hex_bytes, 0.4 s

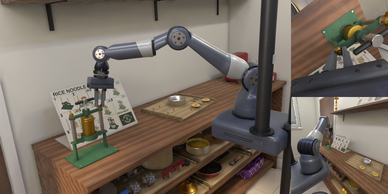R -233 371 1156, -14 98 -13, -88 -19 -44, 17. Base. Camera 597, -2 29 96, 100 7 0

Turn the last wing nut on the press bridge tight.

7FF8037F680D806DAFDC2800800800
